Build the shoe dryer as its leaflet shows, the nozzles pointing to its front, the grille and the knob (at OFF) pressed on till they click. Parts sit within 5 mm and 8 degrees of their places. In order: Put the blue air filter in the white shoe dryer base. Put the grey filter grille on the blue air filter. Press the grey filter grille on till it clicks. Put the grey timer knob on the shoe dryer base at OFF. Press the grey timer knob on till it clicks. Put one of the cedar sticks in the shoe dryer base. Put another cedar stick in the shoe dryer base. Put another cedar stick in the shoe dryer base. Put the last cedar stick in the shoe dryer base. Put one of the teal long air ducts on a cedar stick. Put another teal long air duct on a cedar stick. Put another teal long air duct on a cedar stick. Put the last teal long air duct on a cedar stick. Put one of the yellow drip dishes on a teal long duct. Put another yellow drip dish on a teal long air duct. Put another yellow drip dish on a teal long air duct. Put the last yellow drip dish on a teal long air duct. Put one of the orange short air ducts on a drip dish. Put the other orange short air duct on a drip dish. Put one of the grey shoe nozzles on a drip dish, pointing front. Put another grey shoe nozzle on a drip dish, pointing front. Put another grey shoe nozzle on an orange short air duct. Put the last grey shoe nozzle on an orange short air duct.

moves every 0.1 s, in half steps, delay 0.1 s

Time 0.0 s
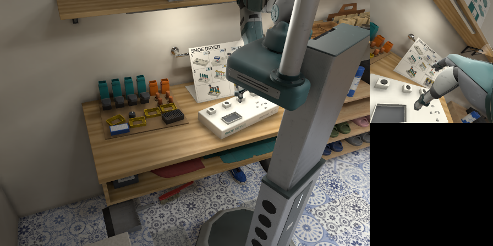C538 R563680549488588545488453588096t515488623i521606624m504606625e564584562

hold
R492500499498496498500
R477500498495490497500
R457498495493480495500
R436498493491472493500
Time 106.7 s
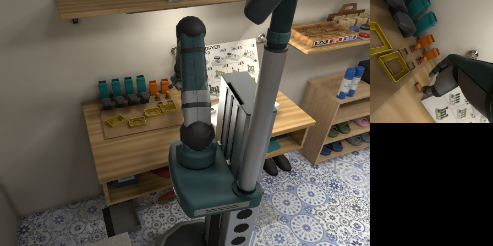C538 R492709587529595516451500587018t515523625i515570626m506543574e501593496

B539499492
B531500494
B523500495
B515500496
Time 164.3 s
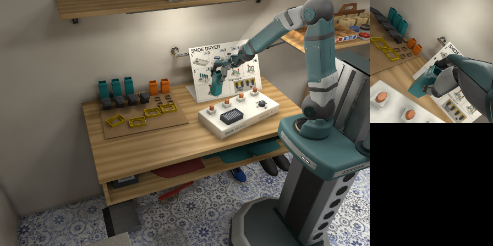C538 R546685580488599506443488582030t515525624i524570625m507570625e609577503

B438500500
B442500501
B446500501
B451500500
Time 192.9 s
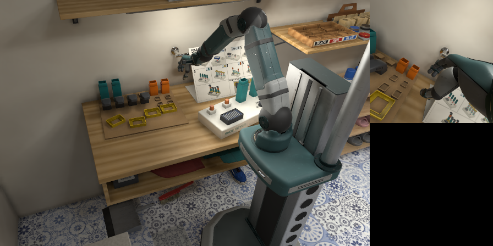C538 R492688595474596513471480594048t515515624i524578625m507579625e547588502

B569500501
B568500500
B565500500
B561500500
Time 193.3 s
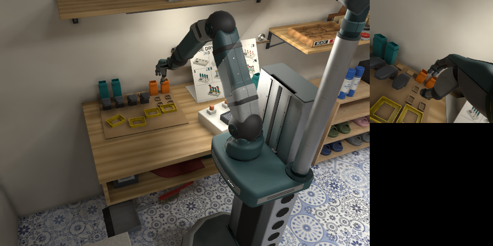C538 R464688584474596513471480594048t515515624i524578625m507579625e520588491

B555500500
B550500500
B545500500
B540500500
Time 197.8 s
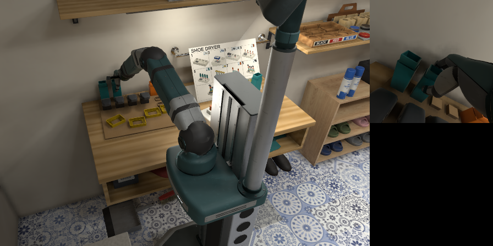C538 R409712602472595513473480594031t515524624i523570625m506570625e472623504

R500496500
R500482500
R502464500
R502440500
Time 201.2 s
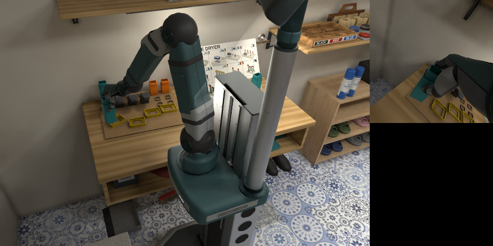C538 R422683518469595505448479583030t515524624i523570625m506570625e501576453

R502498500500500500500 B464500500
B457500500
B451500499
B446500499
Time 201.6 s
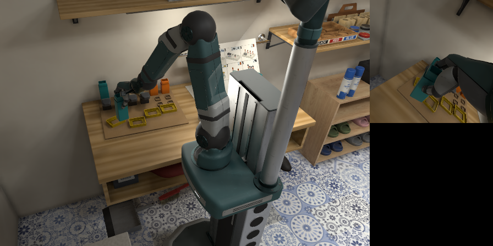C538 R437683524469595505448479583030t515524624i523570625m506570625e518576459

R500500500 B442500500
B438500500
B434500500
B431500499
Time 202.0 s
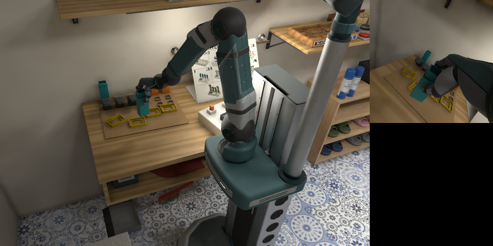C538 R461683534469595505448479583030t515524624i523570625m506570625e542576469

B428500499
B427500499
B427500500
B428500500
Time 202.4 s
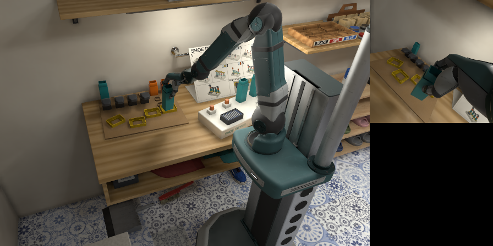C538 R490683545469595505448479583030t515524624i523570625m506570625e571576481

B429500500
B431500499
B434500499
B437500500
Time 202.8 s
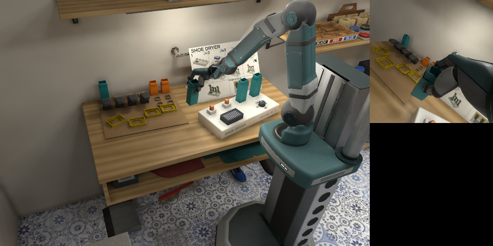C538 R515683555469595505448479583030t515524624i523570625m506570625e592576489

B441500500
B446500500
B452500500
B458500500
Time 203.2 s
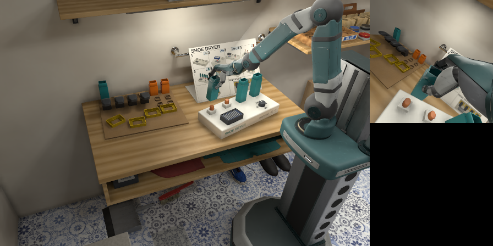C538 R542683566469595505448479583030t515524624i523570625m506570625e621576501

B464500499
B471500499
B478500500
B485500500
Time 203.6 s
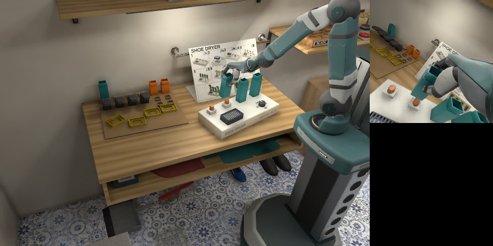C538 R554683571469595505448479583030t515524624i523570625m506570625e631576505

hold
hold
hold
hold
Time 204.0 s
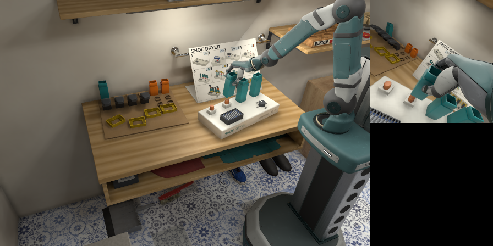C538 R558683572469595505448479583030t515524624i523570625m506570625e635576506

hold
R496506499495498495500
R491514495492498491500
R489524496490498490500
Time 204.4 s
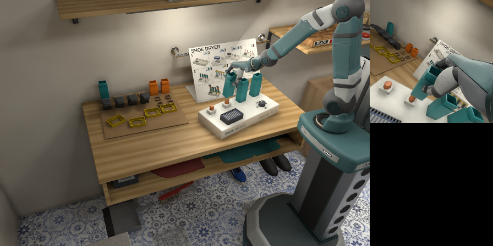C538 R557684572470595504448481583030t515524624i523570625m506570625e634576506

R491532497490498490500
R493534497495498493500
R496530499
R500518500
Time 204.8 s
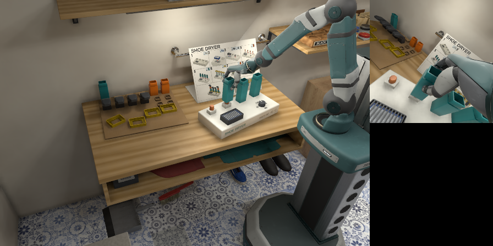C538 R556691571477597497445489583030t515524624i523570625m506570625e629578511

R502506500
hold
hold
R498502500
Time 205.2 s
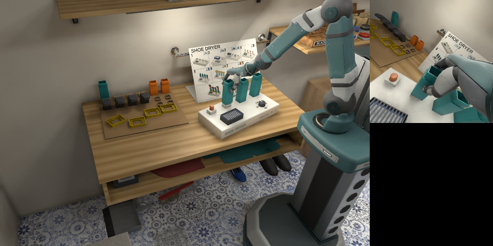C538 R556692571477597497445489583030t515524624i523570625m506570625e628578511

R498506500
R500506500
R500506500
R500506500
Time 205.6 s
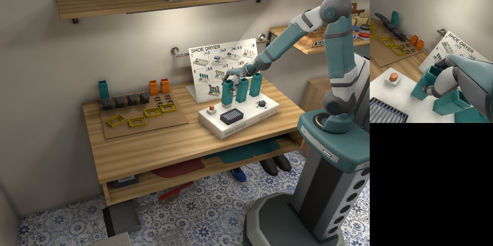C538 R556694571477597497445489583030t515524624i523570625m506570625e627579512

R500508500
hold
hold
hold
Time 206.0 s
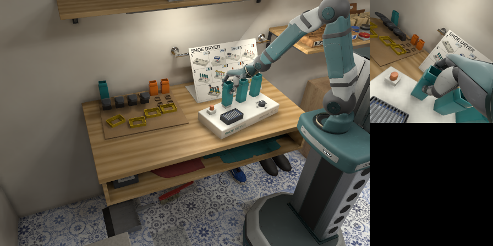C538 R556695571477597497445489583030t515524624i523570625m506570625e627579513

R500508500
R500518500
R500520500
R500518500
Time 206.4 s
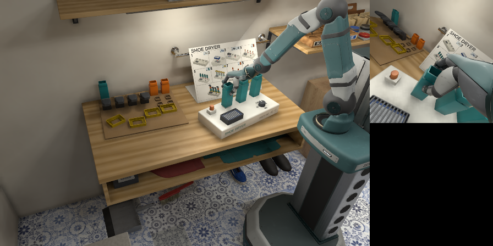C538 R556697571477597497445489583030t515524624i523570625m506570625e626580514

R500510500
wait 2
R500502500t501515496i499493499m500493498
Rt500499500i500499500m500499500
Rt500498500i500502500m500502500
Rt500496500i500504500m500504500
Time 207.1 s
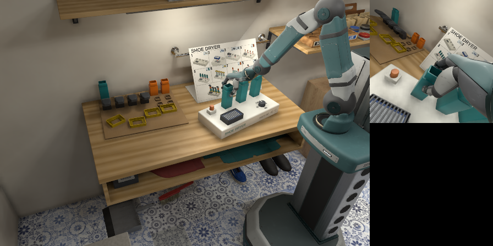C538 R556699571477597497445489583032t515524624i523570625m506570625e624580515

R500502500498500498500t500494500i500507500m500506500
Rm500506500
R500498500500500500500i500502500m500502500
Rt501499500
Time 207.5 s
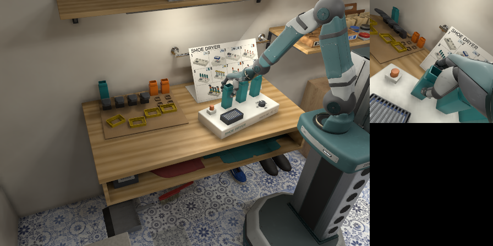C538 R556699571478597497445490583044t514518624i524577625m506576625e624580515

R500500500
hold
R500490500
R500472500t500501500
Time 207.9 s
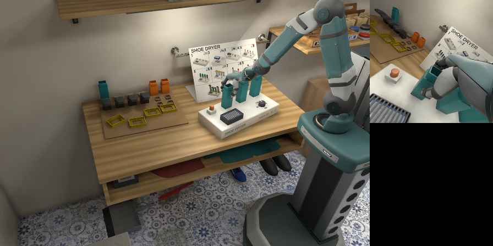C538 R556699571478597497445490583045t515517624i523577625m506576625e624580515

R500454500
R500444500
R500430500
R500414500
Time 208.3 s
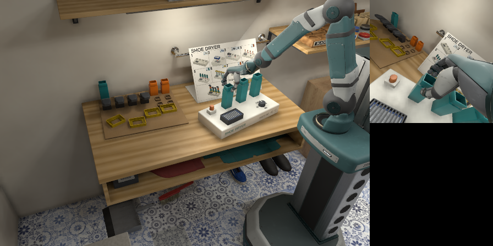C538 R556689571478597497445490583044t515517624i523576625m506576625e629578511

R495422515500502502500t500498500i500502500m500502500
R487454541503506504500
R477494567503508506500
R472530582503510506500
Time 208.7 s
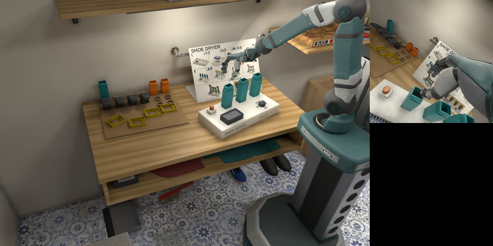C538 R553676579475597499449488585047t515516624i524578625m506578625e633576508

R473548588503512508500
R473556588503512508500
R475554588503512508500
R476552583503510508500
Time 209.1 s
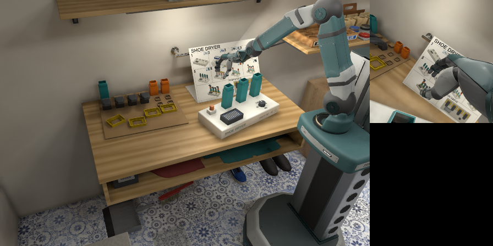C538 R546687598471596503457484589048t515516624i524578625m506578625e622584523

R482544570505508507500
R487532551505506505500
R493518532503504504500
hold
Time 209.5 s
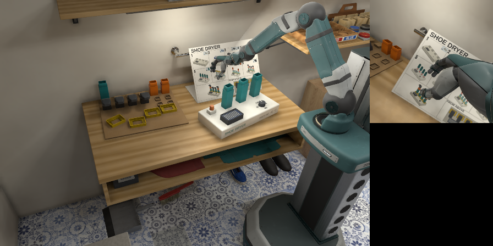C538 R543694609467594506461481590048t515516624i524578625m506578625e616591532

hold
R502500500
hold
B502500500
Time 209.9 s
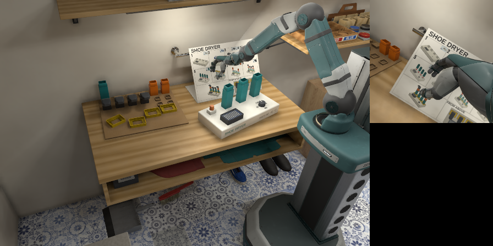C538 R543694610467594506462480590048t515516624i524578625m506578625e616591532

B506500500
B513500500
B521500500
B529500500
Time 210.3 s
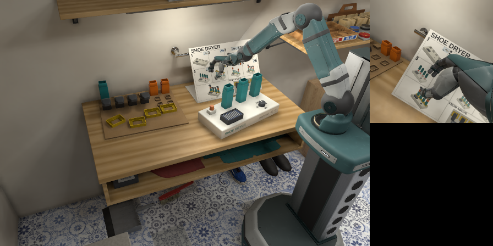C538 R538694608467594506462480590048t515516624i524578625m506578625e611591530

B536500500
B542500500
B547500500
B552500500
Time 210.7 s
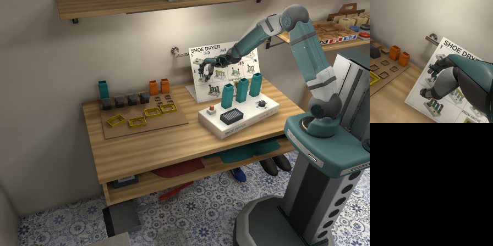C538 R524694602467594506462480590048t515516624i524578625m506578625e600591526

B557500500
B562500500
B566500500
B568500501
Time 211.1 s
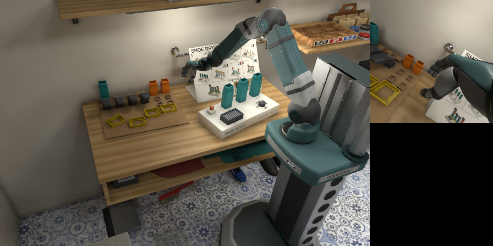C538 R498694592467594506462480590048t515516624i524578625m506578625e570591514

B570500501
B572500500
B573500500
B573500500
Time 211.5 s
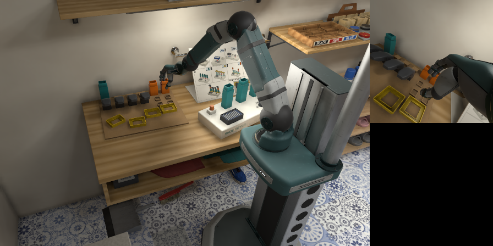C538 R472694582467594506461480590048t515516624i524578625m506578625e549591506

B573500500
B571500500
B568500501
B565500501
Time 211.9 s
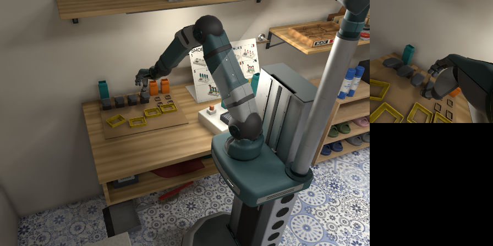C538 R440694569467594506461480590048t515516624i524578625m506578625e513591492

B562500500
B557500500
B553500500
B547500500
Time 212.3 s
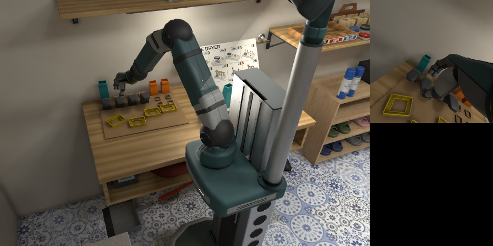C538 R416694560467594506461480590048t515516624i524578625m506578625e490591483

B541500500
B535500500
B529500500
B521500500
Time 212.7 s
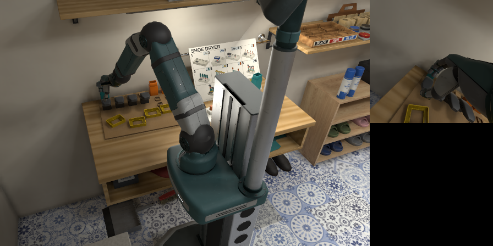C538 R403694554467594506461480590048t515516624i524578625m506578625e478591478

B514500500
hold
hold
hold
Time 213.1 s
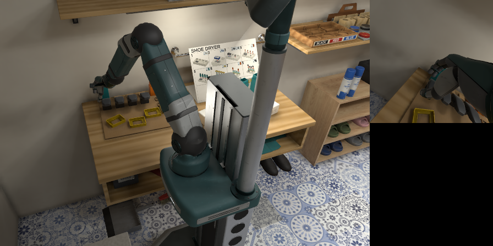C538 R399694553467594506461480590048t515516624i524578625m506578625e472591475

hold
hold
R498500521500502500500
R496500545500504500500
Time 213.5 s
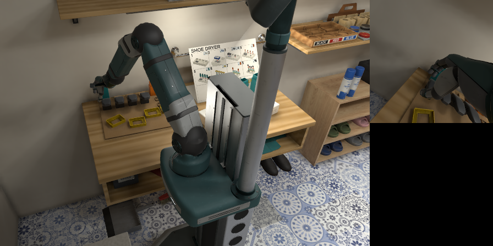C538 R399694554467594507462480590048t515516624i524578625m506578625e472592476

R490500573500506500500
R488500592500508502500
R488500606500510502500
R489500610500510502500
